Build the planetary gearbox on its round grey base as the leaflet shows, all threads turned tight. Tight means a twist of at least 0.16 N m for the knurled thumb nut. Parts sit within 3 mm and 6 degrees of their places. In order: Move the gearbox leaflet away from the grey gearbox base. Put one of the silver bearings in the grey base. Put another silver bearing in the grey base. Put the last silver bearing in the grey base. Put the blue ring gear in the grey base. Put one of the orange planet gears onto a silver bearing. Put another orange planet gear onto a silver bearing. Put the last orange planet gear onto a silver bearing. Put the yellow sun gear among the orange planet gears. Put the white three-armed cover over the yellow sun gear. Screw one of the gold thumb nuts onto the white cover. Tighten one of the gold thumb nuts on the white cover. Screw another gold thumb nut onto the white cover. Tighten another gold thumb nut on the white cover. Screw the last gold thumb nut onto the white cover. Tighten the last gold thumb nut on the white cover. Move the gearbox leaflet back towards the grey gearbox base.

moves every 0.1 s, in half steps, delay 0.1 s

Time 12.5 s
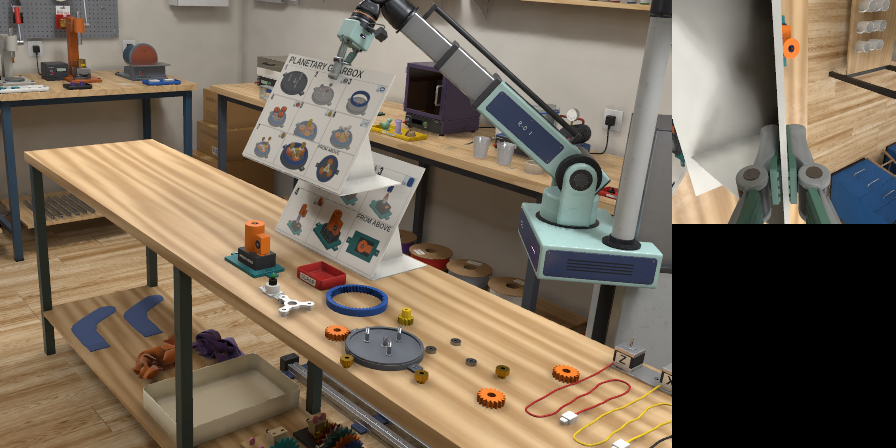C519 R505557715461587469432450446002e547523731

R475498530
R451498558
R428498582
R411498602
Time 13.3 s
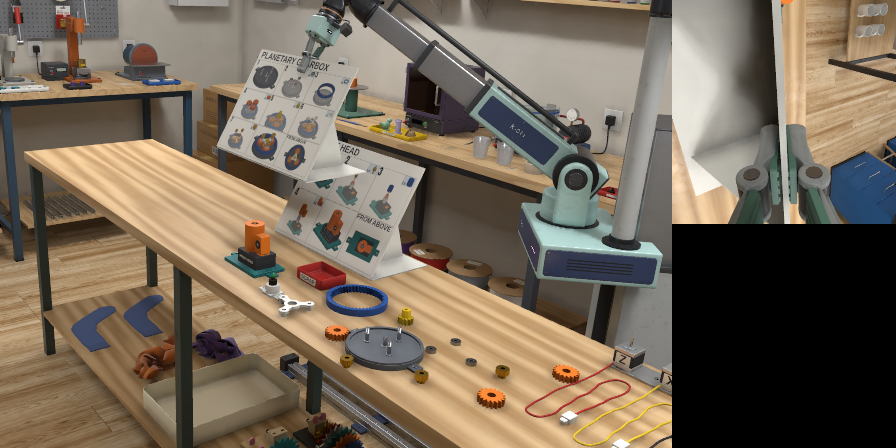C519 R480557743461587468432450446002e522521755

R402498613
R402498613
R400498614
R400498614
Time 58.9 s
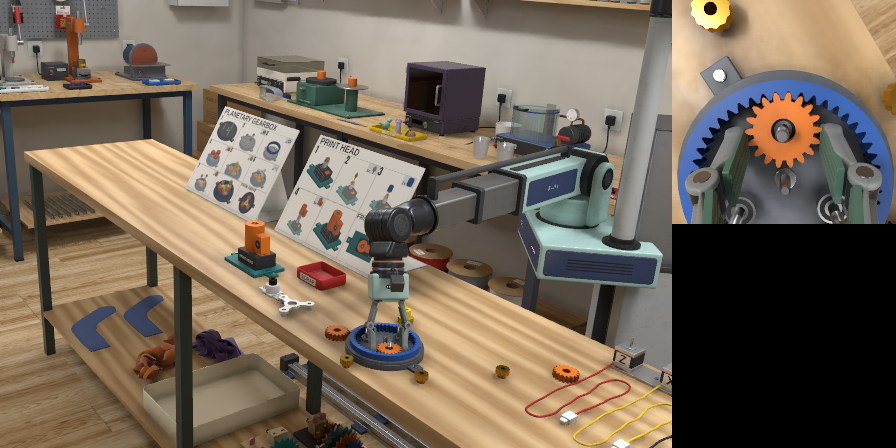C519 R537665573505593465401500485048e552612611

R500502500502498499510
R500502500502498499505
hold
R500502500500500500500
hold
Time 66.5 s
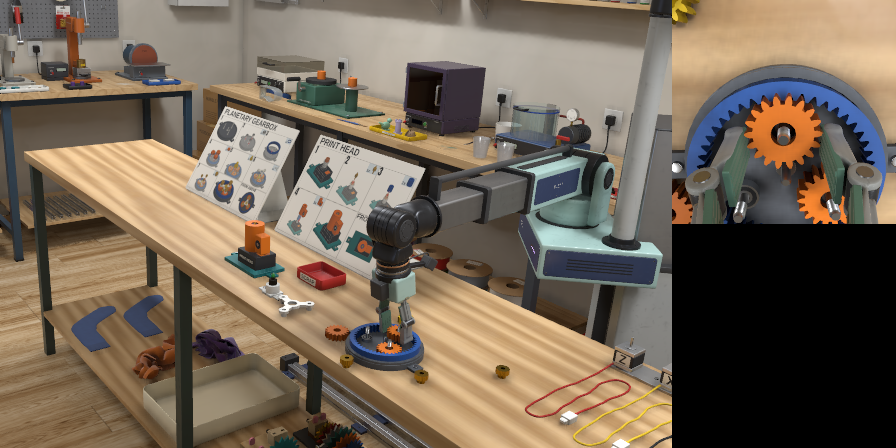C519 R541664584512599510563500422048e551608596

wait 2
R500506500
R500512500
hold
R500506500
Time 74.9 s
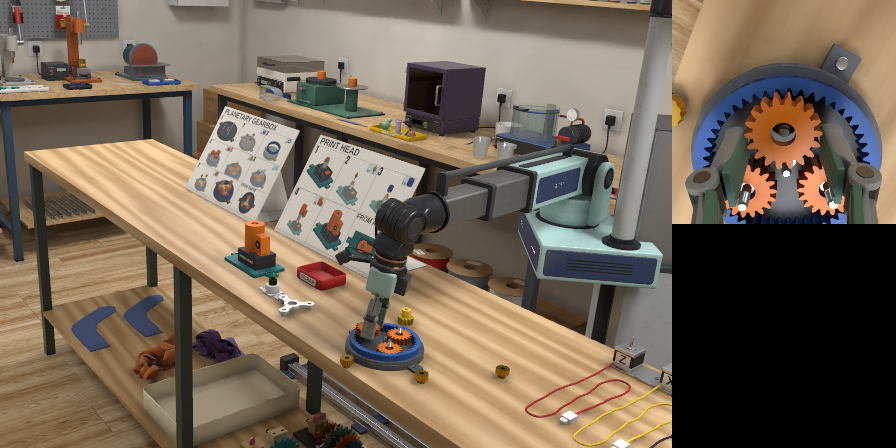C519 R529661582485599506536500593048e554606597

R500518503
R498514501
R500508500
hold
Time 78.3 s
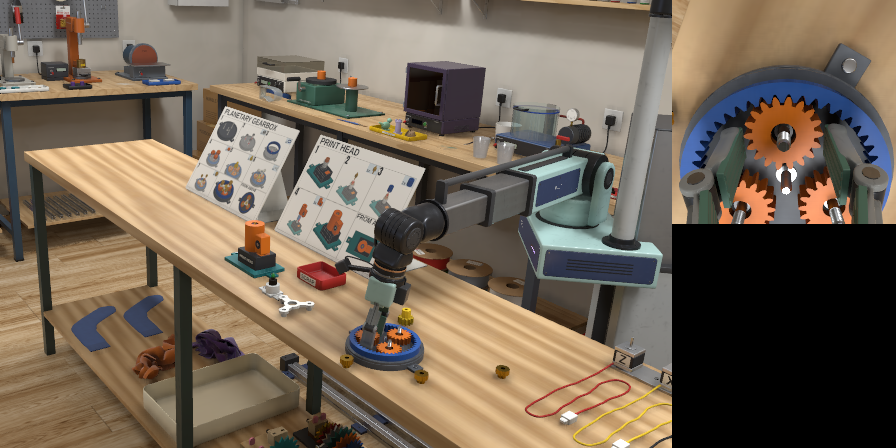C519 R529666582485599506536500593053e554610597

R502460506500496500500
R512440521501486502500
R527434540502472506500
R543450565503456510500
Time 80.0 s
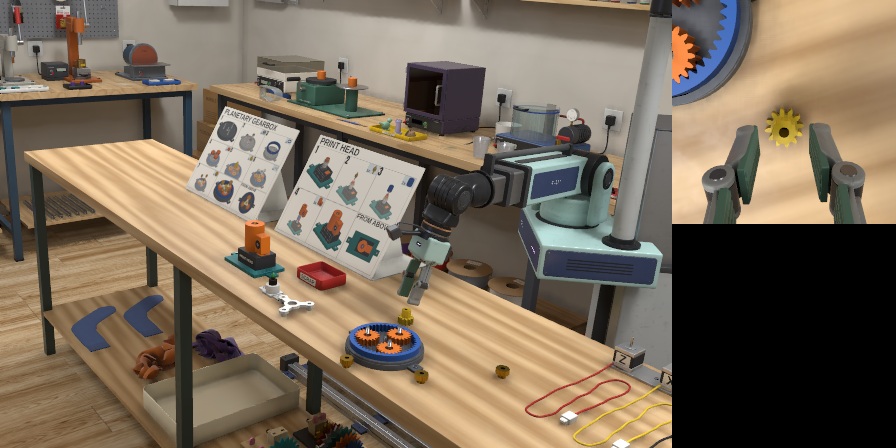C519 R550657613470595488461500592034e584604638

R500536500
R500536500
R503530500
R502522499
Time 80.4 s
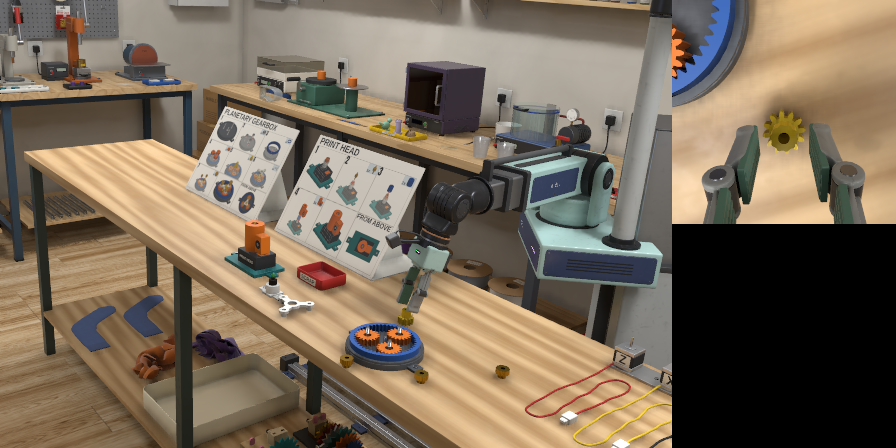C519 R550662613470595488461500592034e584608638

R500512500
hold
hold
R500500500500500500466
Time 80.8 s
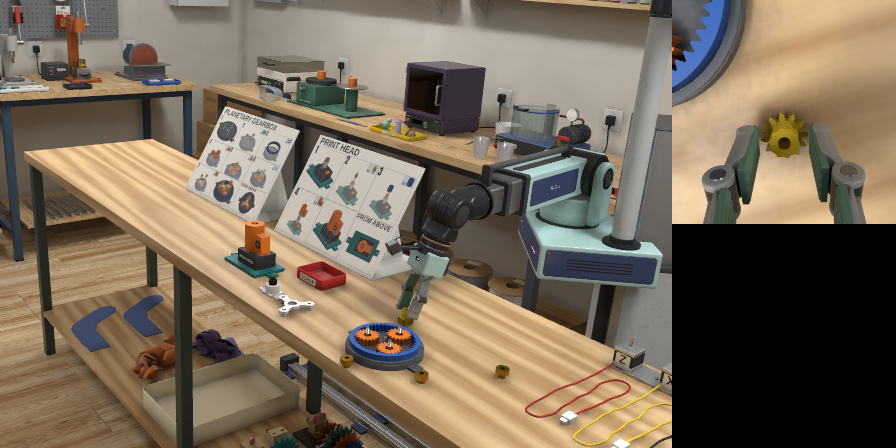C519 R550665613470595488461500592034e584611638

hold
hold
hold
hold
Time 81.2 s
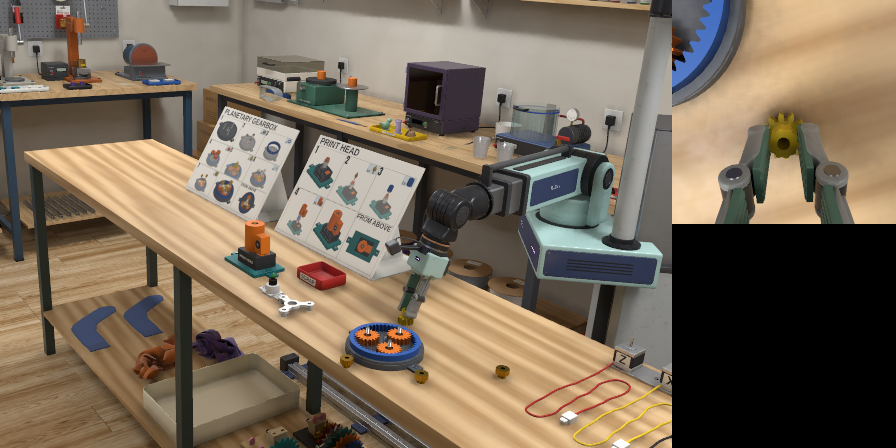C519 R550665613470595488461500592019e584611638

hold
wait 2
R499484498
R497464492500498500500
R488438469500494500500
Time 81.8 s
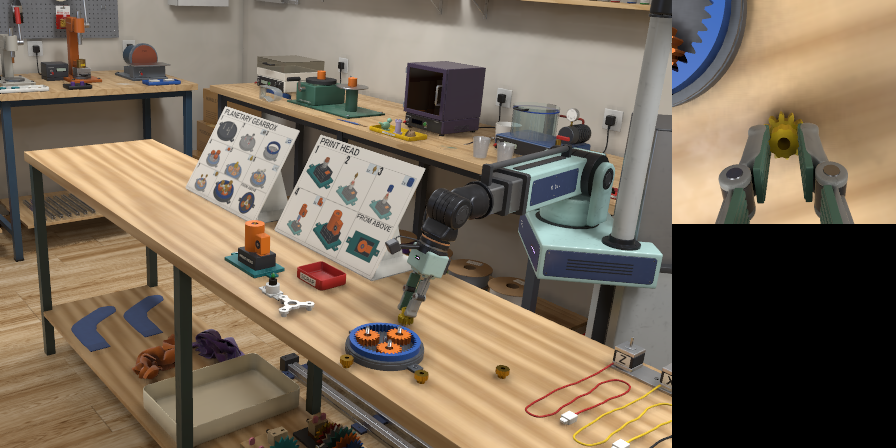C519 R550663613470595488461500592018e584610638

R475424439500490500500
R459436403500486500500
R449458379500482500500
R448480370500482500500
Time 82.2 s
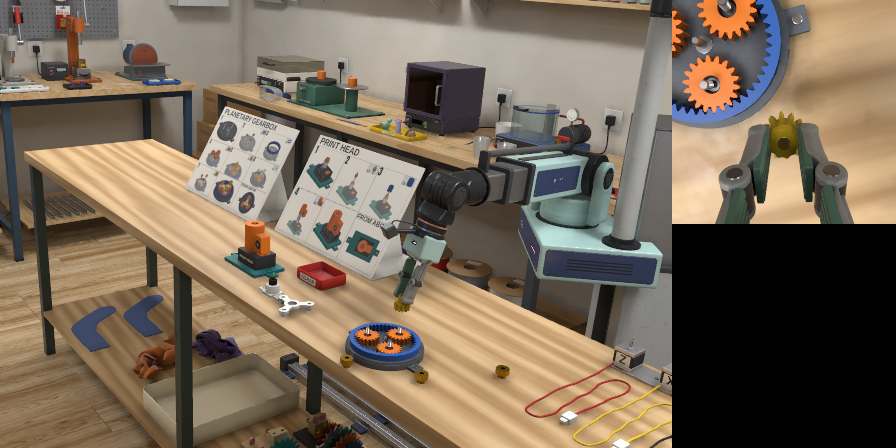C519 R545652601471595486455500590018e580601630

R452494379499482498500
R464506413497486500500
R477514445
R490512475498496501500
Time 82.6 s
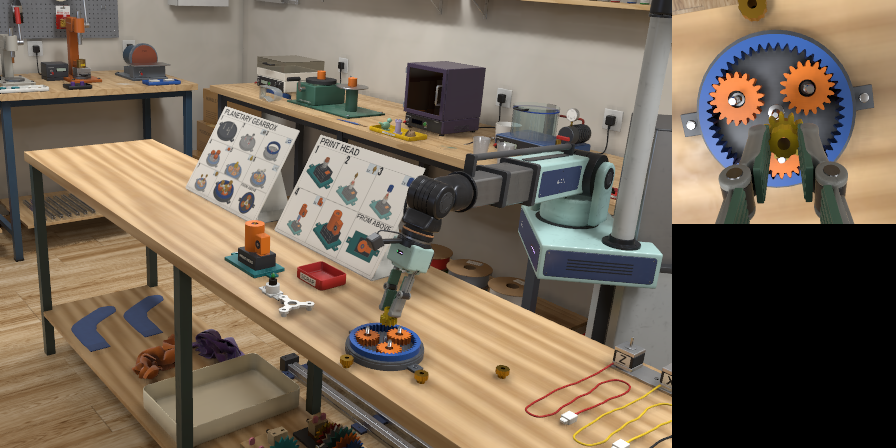C519 R537651582473595483447500585018e569598611

hold
hold
hold
R500506500
R500514500
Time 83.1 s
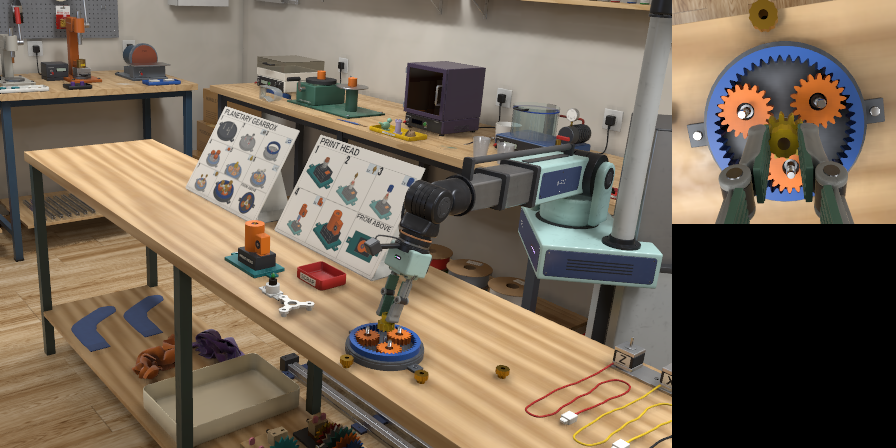C519 R536652580473595483446500584018e568600609

R500524500
R501528502
R501524502
R500516500
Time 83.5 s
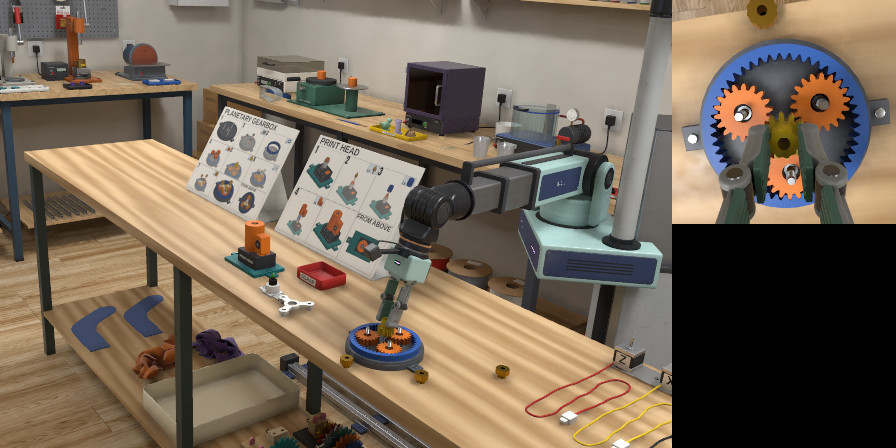C519 R536655580473595483446500584018e568603609

R500510500
R500508500
R500506500
hold
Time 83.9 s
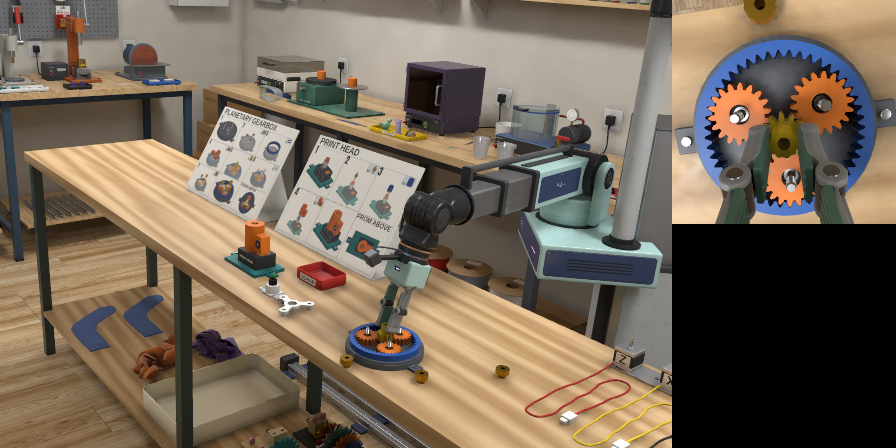C519 R537658580473595483446500584018e568605609

hold
hold
R500506500
R500512500
R500518500
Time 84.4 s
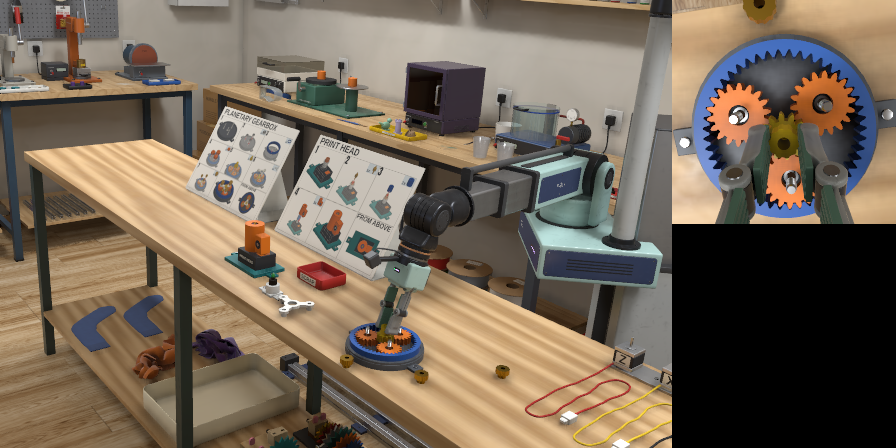C519 R537659580473595483446500584018e568605609

R500518500
hold
hold
hold
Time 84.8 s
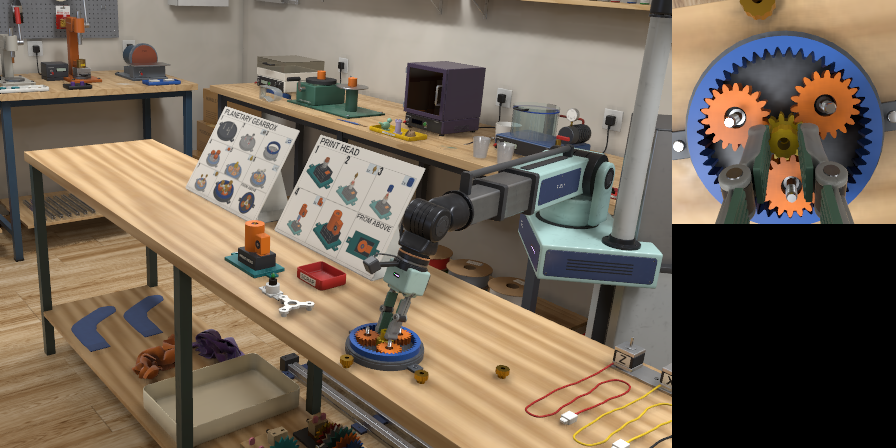C519 R537661580473595482446500584018e568608609

R500502500500500500510
R500502500500500500508
hold
hold
hold
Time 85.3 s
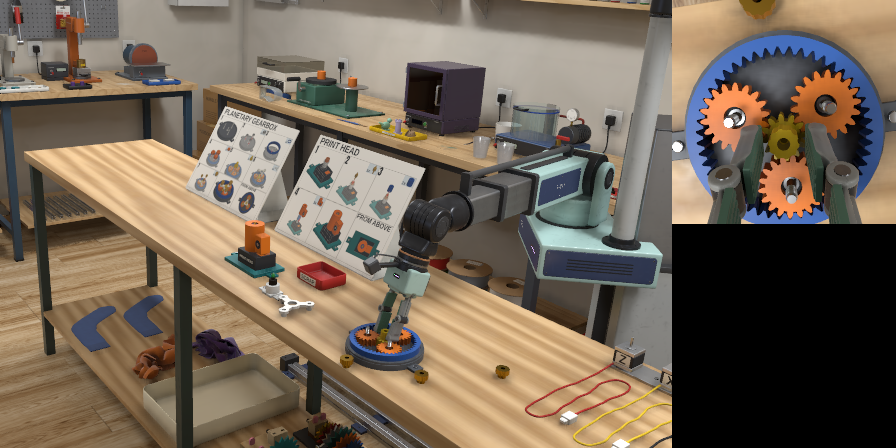C519 R537662580473595482446500584027e568608609

hold
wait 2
R500476500
R498456501500502500500
R488452511500512500500
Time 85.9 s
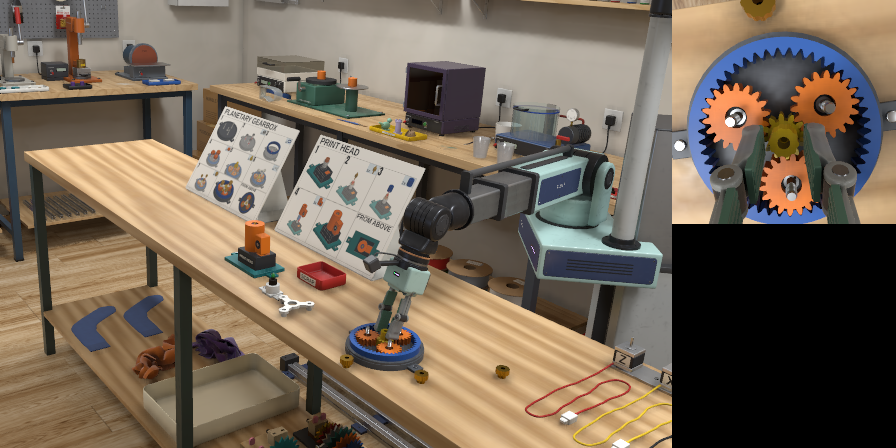C519 R536659580473595482446500584027e568607609

R472468526500524500500
R442484550500544500500
R419494572500562500500
R401498589500578503500
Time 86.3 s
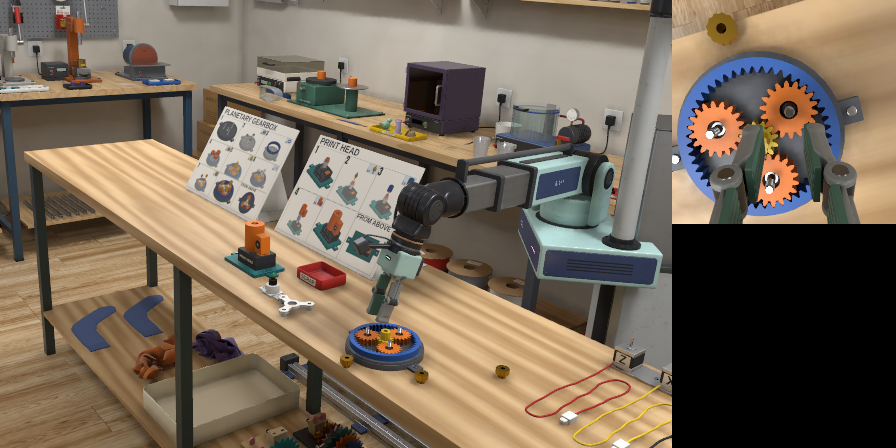C519 R528654587470595489467500594027e562601612

R395500596500584503509
R391500599501588504500
R391500599502588503500
R391500599502588503500
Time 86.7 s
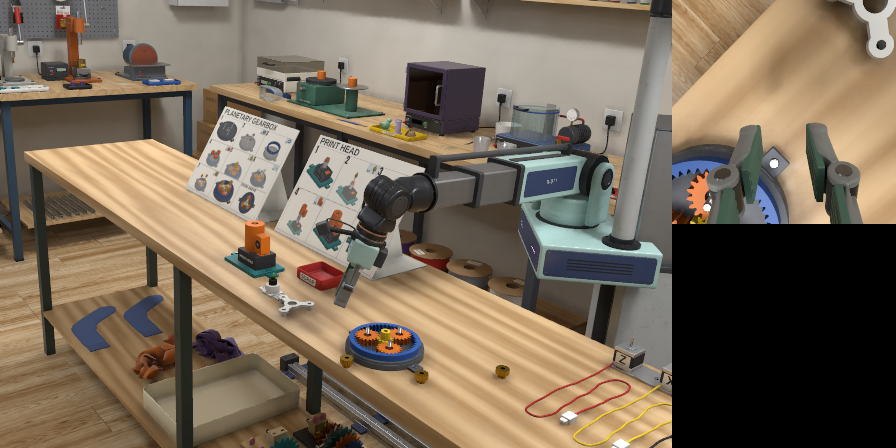C519 R511654602467594503512501599036e551601616

R391500599501588502500
R395500596501586502500
R400500590501582502500
R420504573504566502500
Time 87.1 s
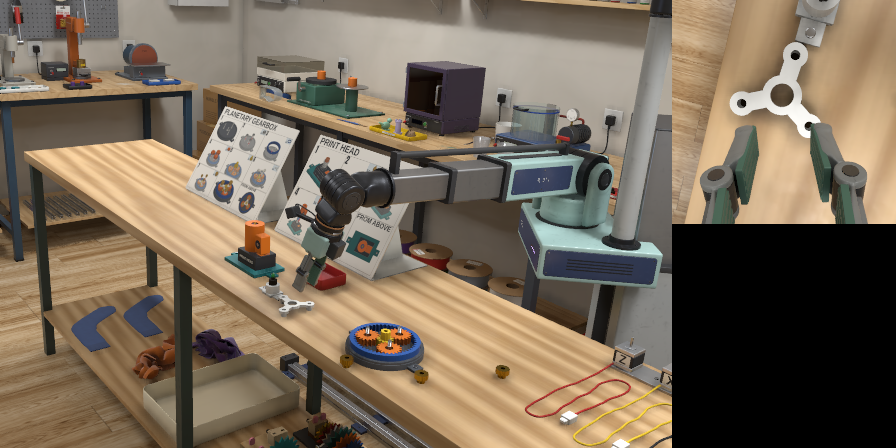C519 R490654621474594522566501575036e526602623

R440510553503548500500
R467528529503528500500
R485542513
R498538504
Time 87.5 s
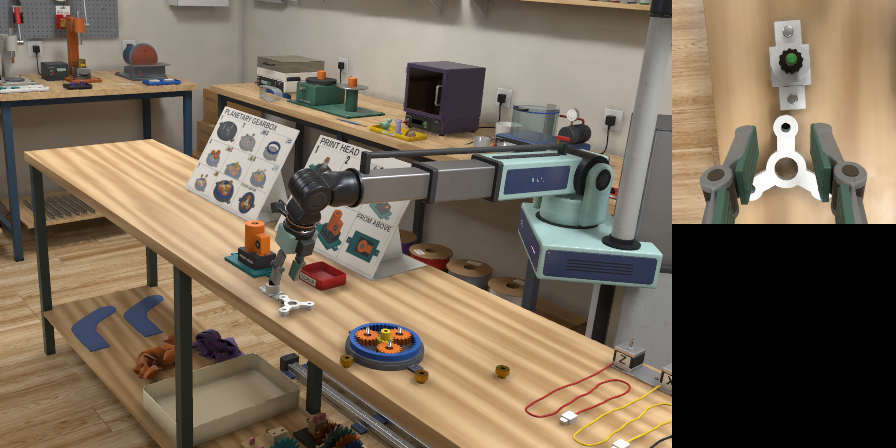C519 R482657628479594529581500559036e516603625

hold
hold
hold
hold
R500512500
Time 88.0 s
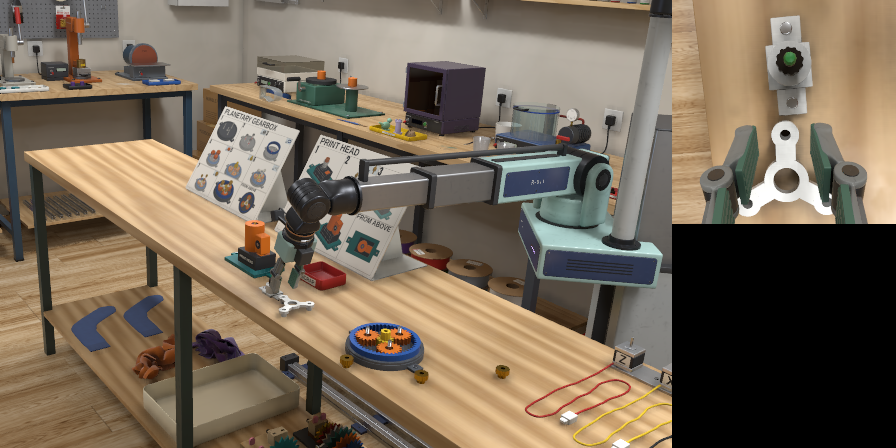C519 R482660629479593529581500559036e515608625

R501524502
R501534502500502500500
R500534503
R498524501
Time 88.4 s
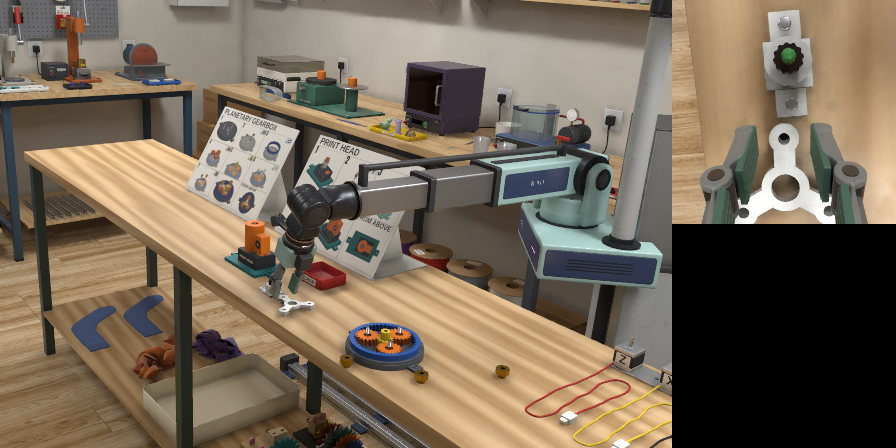C519 R482665629479593529581500558036e515611625

R500512500
hold
R500500500498500501464
R500500500
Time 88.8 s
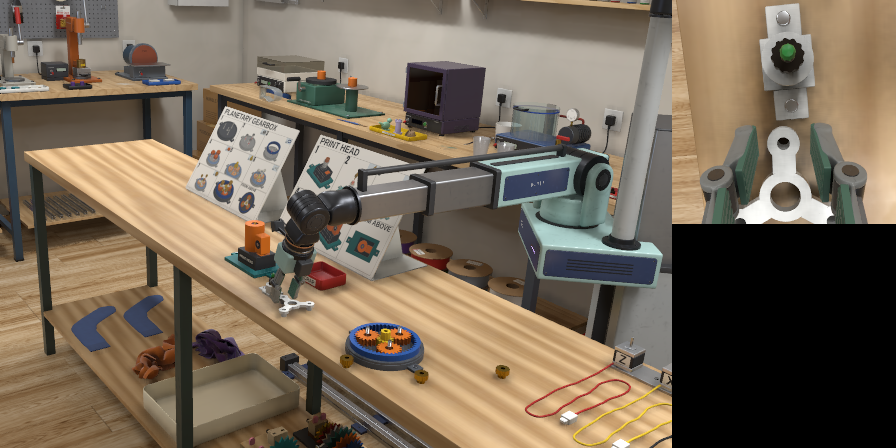C519 R482667629479593529581500558036e515613626

hold
hold
hold
hold
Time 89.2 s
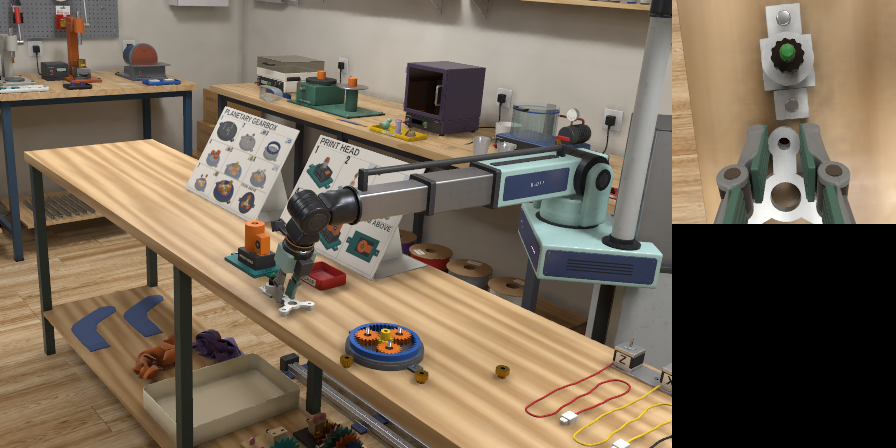C519 R482667629479593529582501558020e516613626

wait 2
R502484499
R507464493500498500500
R526436474500490500500
R548422450502482499500
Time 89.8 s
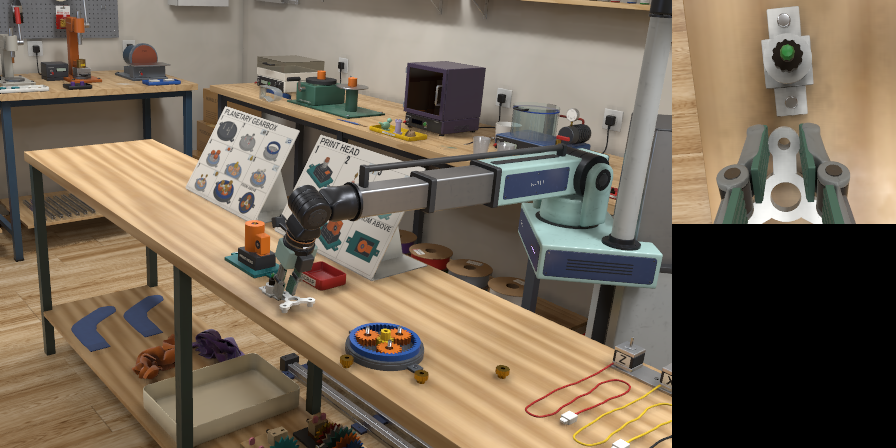C519 R483663628479593528581501558020e516611626

R574434422502472499500
R593458403500466500500
R603484390500462500500
R608494387500460500500
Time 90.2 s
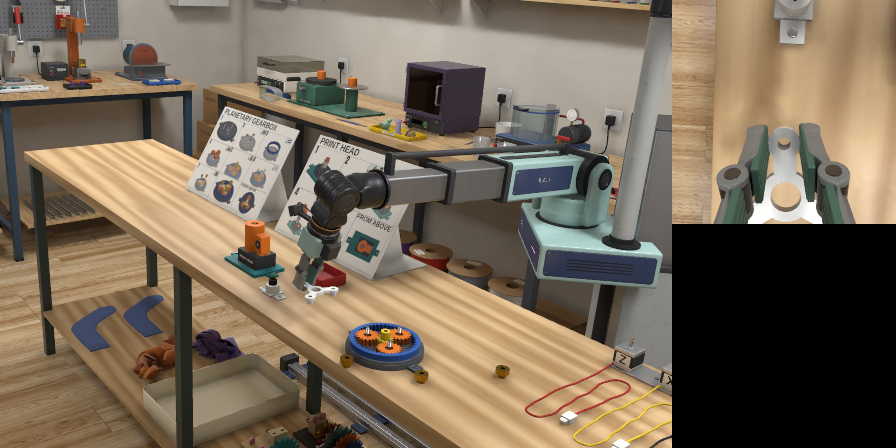C519 R496653614474593525570500572020e528601617

R608500387499458498500
R608500390499460498500
R601500394499462498500
R591502404500466500500
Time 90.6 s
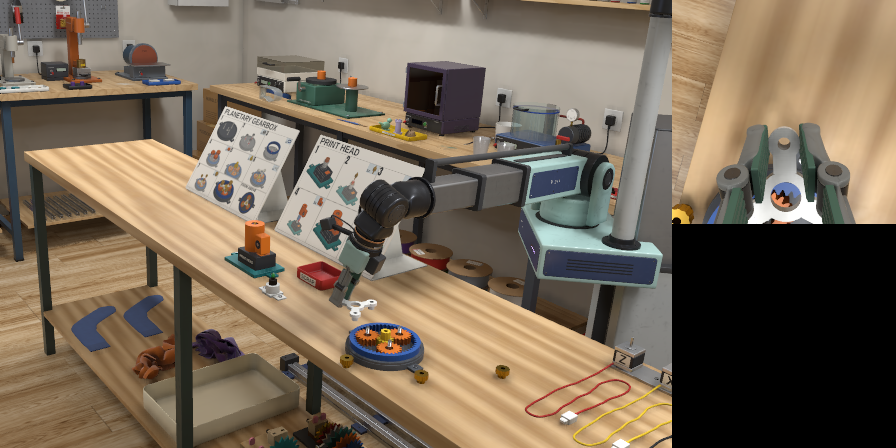C519 R516652595469593518550500587020e548601604

R567510429500474500500
R543516457499484498500
R519514481
R507506493
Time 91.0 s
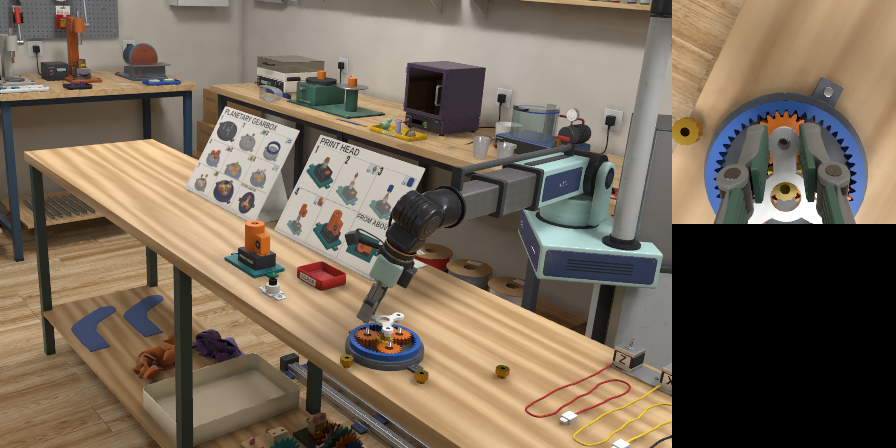C519 R527654583467593513537500593020e562602595

hold
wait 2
R500504500
R501508502500498500500
R501512502
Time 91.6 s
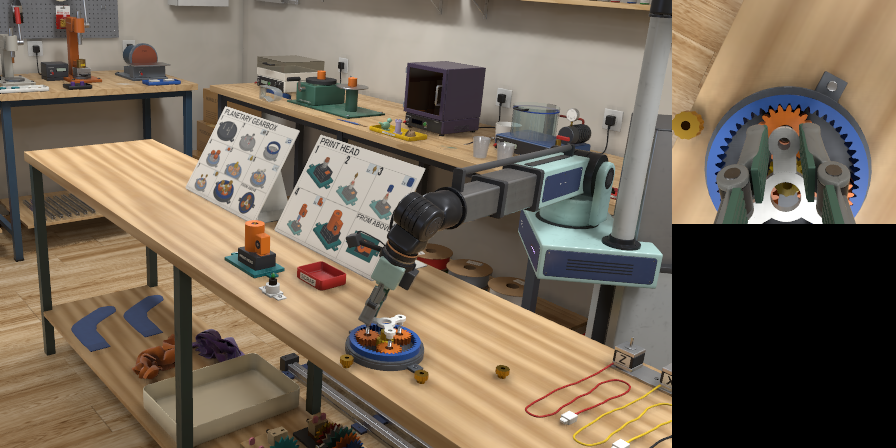C519 R527654582467594513537500593020e562602594

R501512502
hold
hold
hold
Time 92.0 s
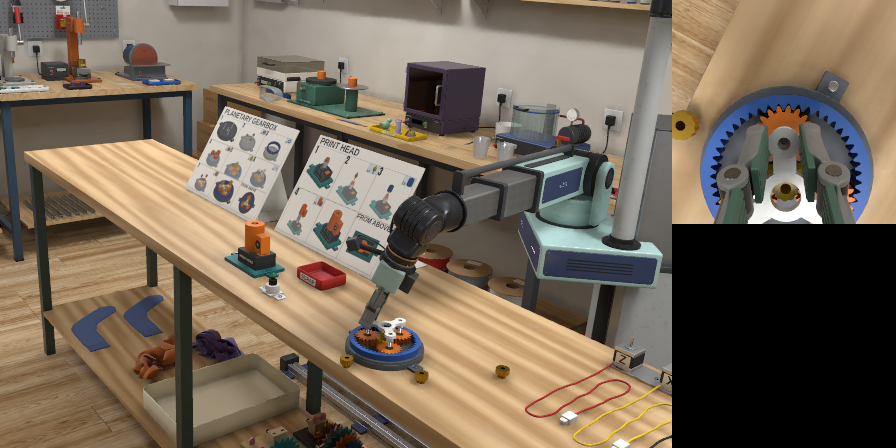C519 R527656583467594513536500593020e562604595

R500504500
R500508500
R500510500
R500510500
hold
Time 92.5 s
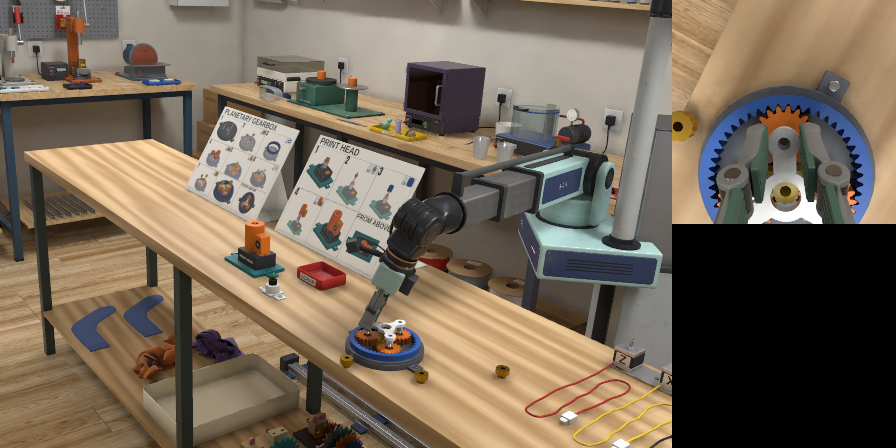C519 R527657583467594513536500593020e562605595

hold
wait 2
R500506500
R500514500
R500518500
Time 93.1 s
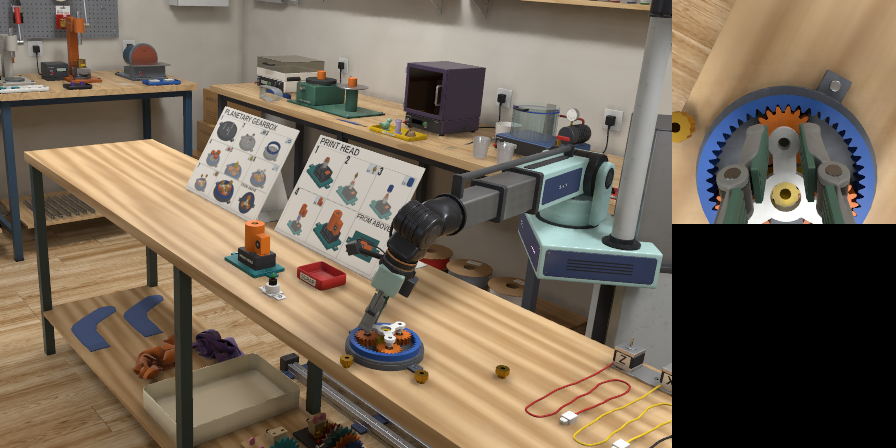C519 R527658583467594513536500593020e562606595

R500518500
hold
hold
hold
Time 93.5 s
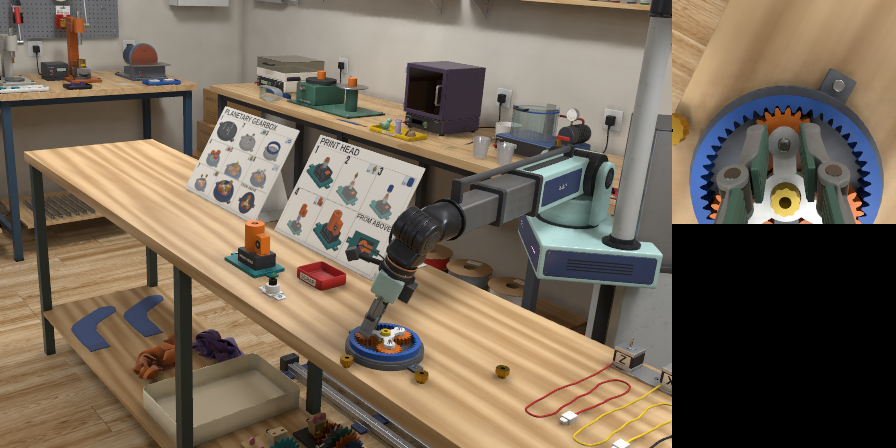C519 R527661583467594513536500593020e562608595

hold
R500502500500500500510
R500502500500500500509
hold
hold
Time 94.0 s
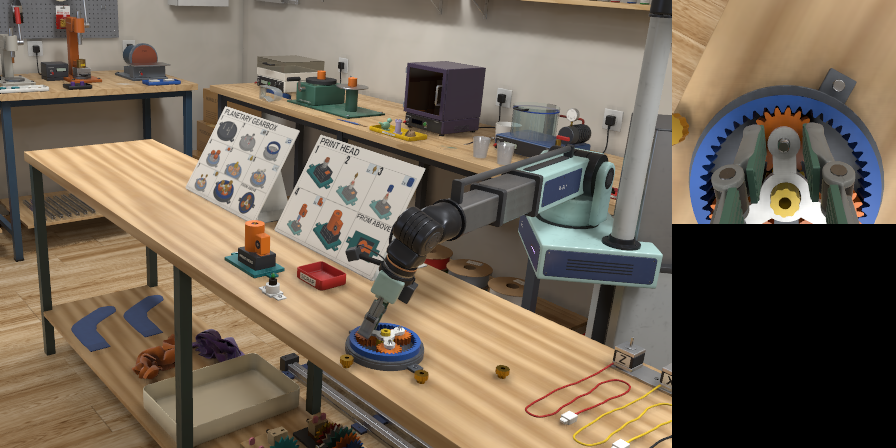C519 R528662583467594512536500593031e562609595

hold
hold
R505476496
R514454495499498498500
R543444484498492494500
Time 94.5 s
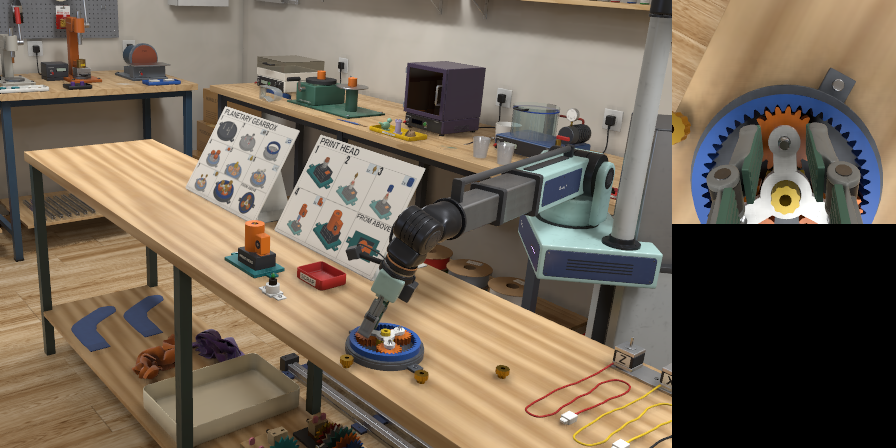C519 R528660582467594513536500593030e562608595

R573454474496488488500
R607472460495482484500
R630488450495478479508
R643498448494476477500
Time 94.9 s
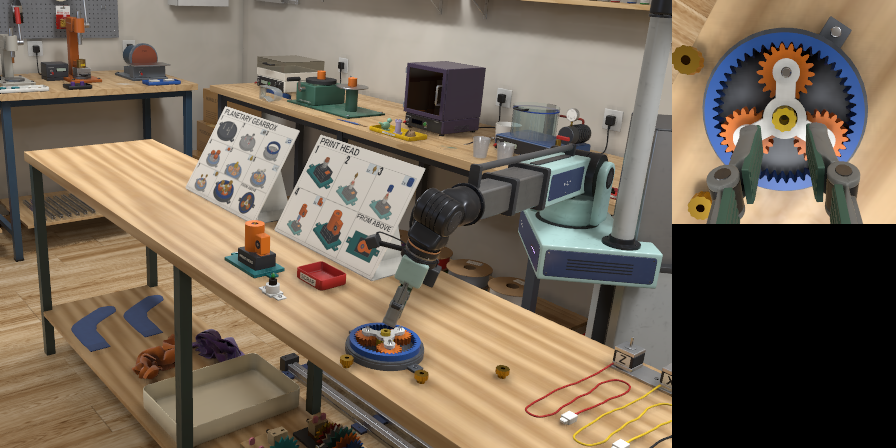C519 R542652577473596508528500596030e570600593

R646500446494476475500
R647500447496476474500
R646502446496476474500
R638512449497476475500
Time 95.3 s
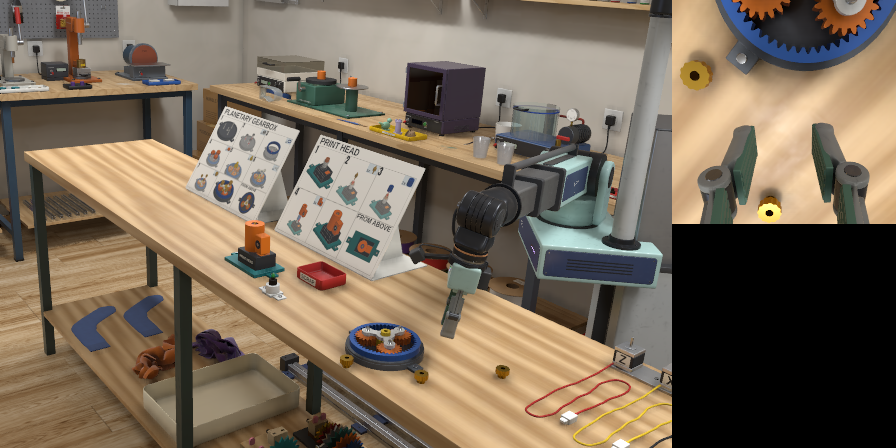C519 R567652568487599502513500599038e586598589

R623524455496478478500
R590540467498484484500
R556550479500492490500
R527540490501496494500
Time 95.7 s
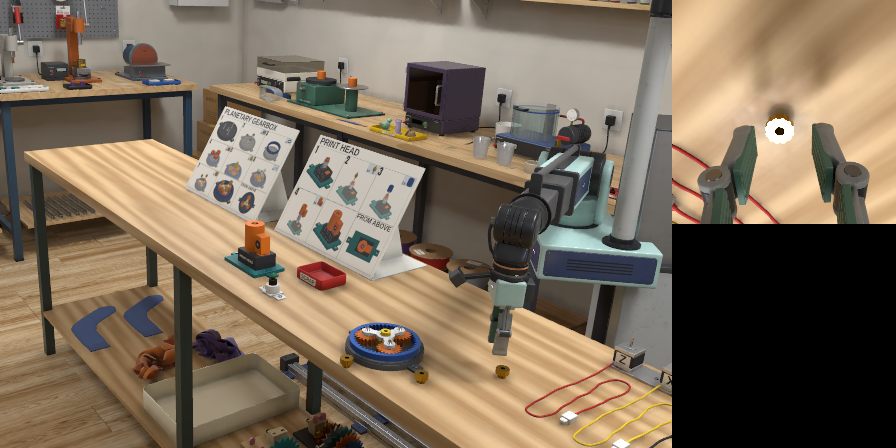C519 R588657561498600500501500600038e599600584

hold
hold
hold
hold
R500514500499502498500
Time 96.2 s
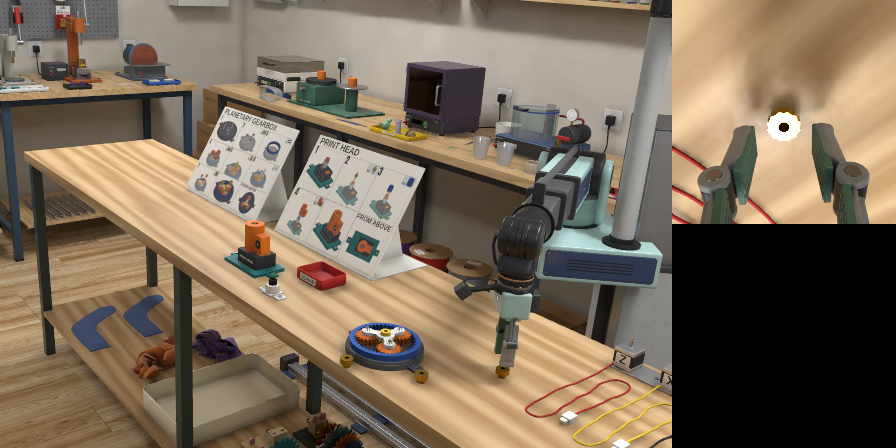C519 R590661560500600500500500600038e600605583

R502528499
R503538500500504500500
R503534500
R501522502
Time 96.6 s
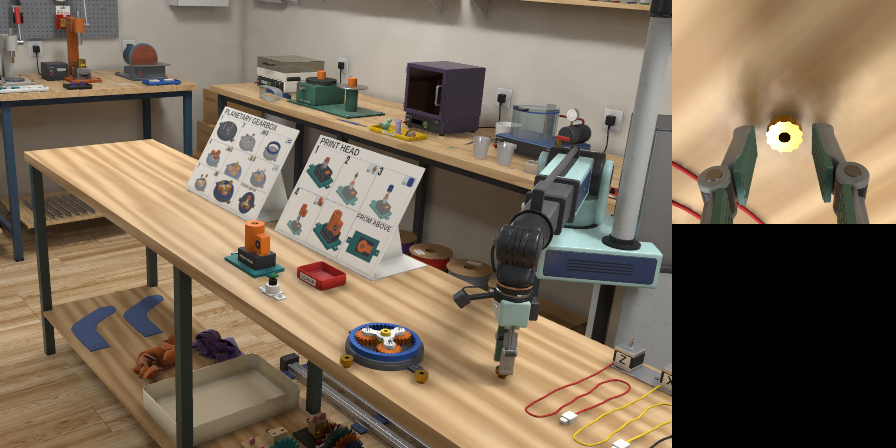C519 R590665560500600500502500600038e600608583

R500510500
hold
R500500500500500500462
hold
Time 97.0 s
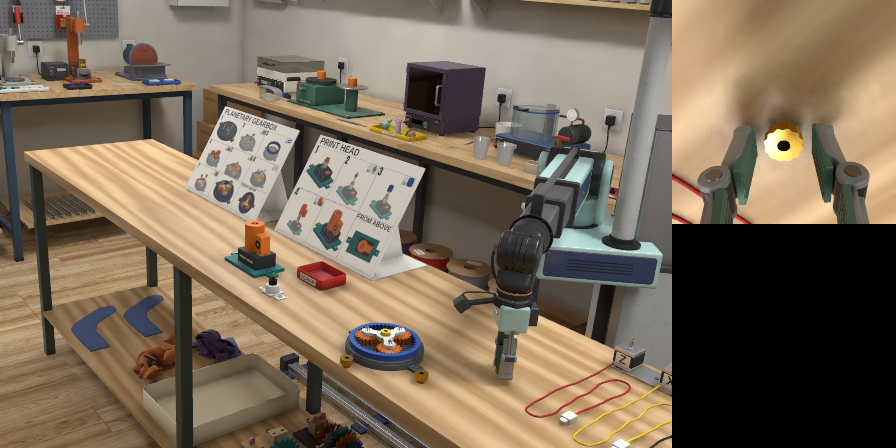C519 R590667560500600500502500600038e601610583

hold
hold
hold
hold
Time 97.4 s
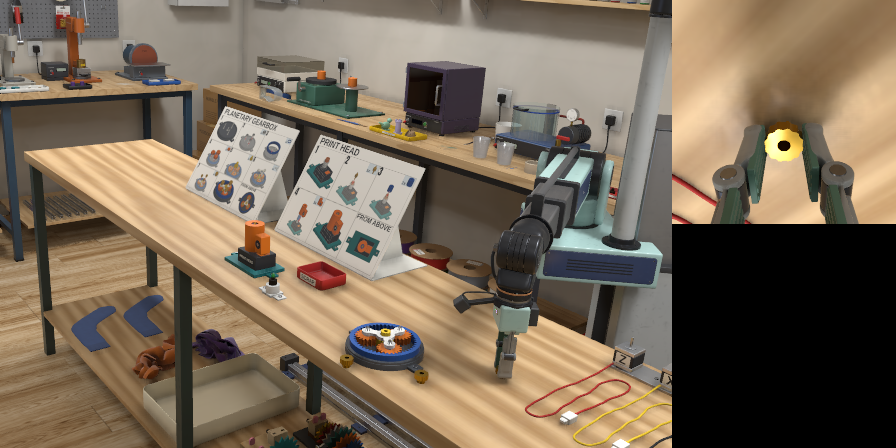C519 R590667560500600500502500600024e601610583

R500488500
R498470501
R487442507500496500500
R469422515500490500500
R439424532500482500500
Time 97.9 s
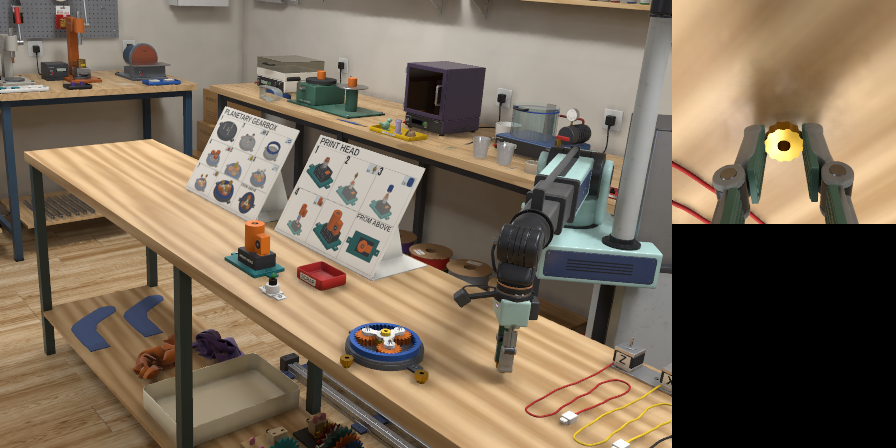C519 R590663560500600500502500600024e600606583

R411440547500472500500
R389466561500466500500
R378482567500462500500
R372496568500462500500
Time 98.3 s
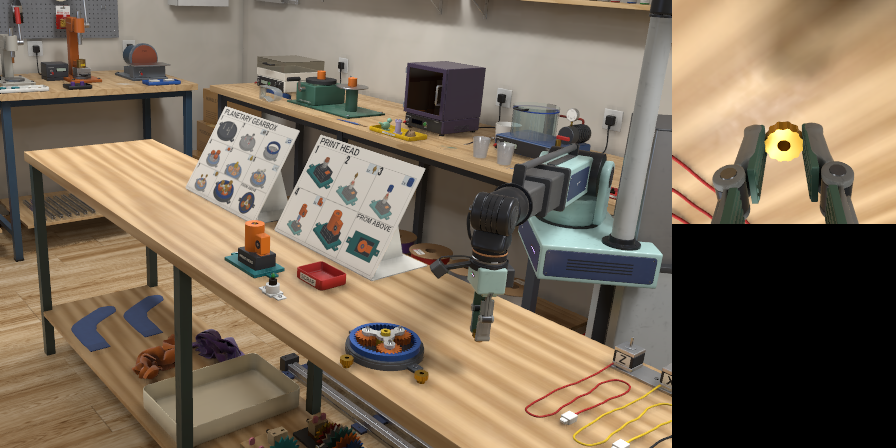C519 R576651568500600500487500599024e588597589

R372500568500462500500
R381506564501464502500
R395510556501466502500
R423518541501476502500
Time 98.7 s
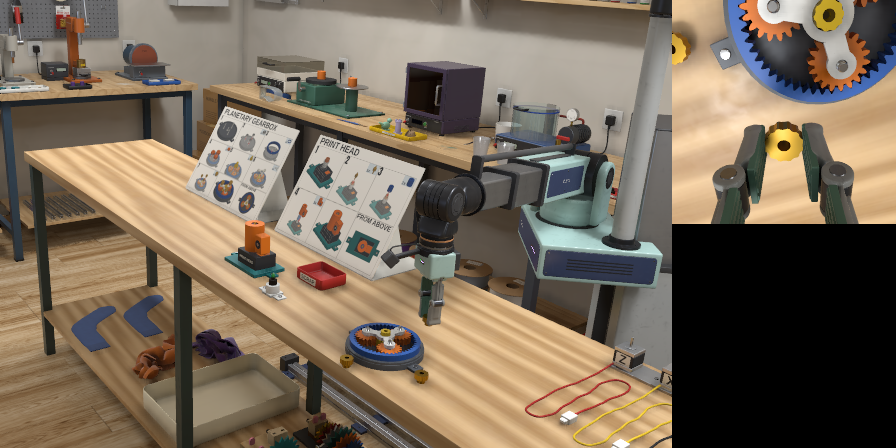C519 R553651579501600499464501593024e568596599

R453524524501486502500
R479518512501494502500
hold
R498502501
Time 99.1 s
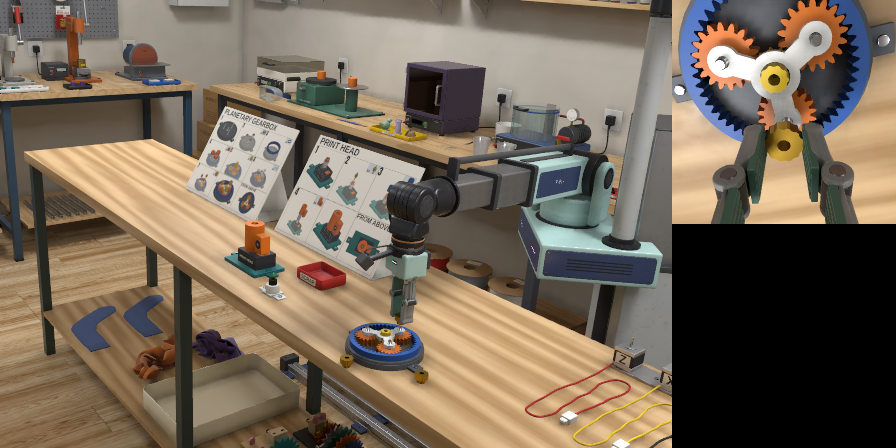C519 R543654585500600500454500589024e560599603

hold
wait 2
R501502502
R501506502
R501508502
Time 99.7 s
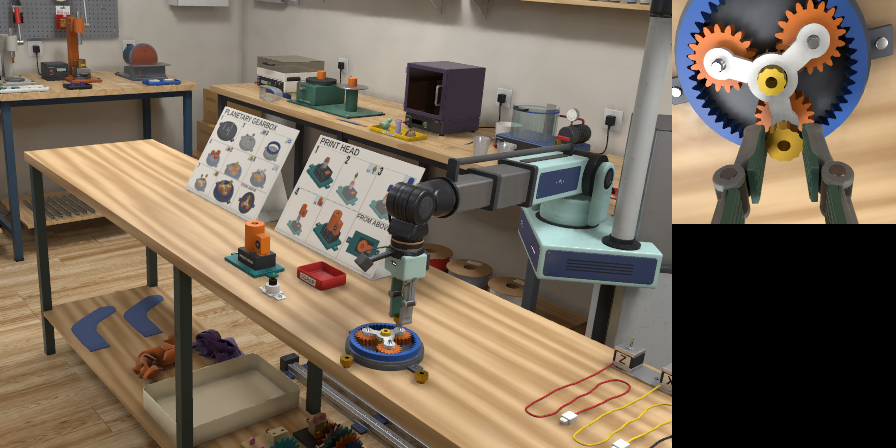C519 R543655585500600500454500589024e560600604

R501510502
R500508500
R500506500
R500504500
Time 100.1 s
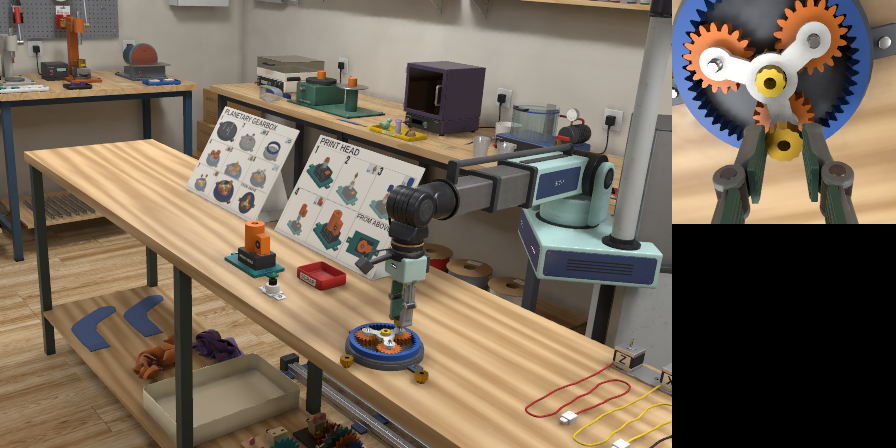C519 R543656585500600500454500589024e560601604

hold
hold
R500502500500548500500
R500502500500598500500
R500502500500632500500
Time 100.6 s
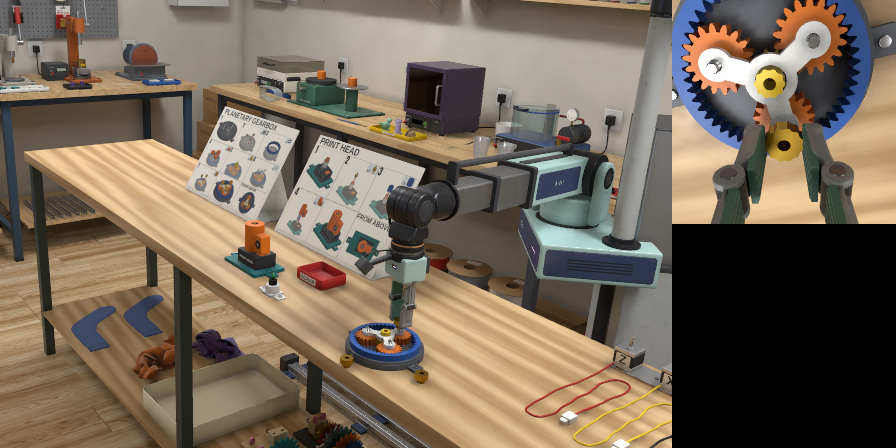C519 R543657585500600500459500591024e560601604

R500502500500642500500
R500502500500644500500
R500502500500644500500
R500502500500644500500
